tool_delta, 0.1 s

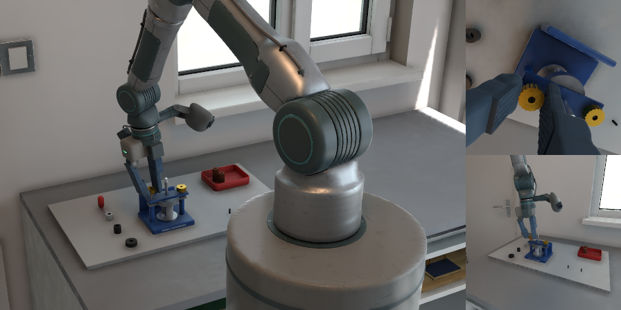R -176 860 1634, 11 99 9, 78 -14 61, 22. Base. Camera 977, 1 43 90, 100 -1 0

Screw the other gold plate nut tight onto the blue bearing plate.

R500499506500500500491 B500500500
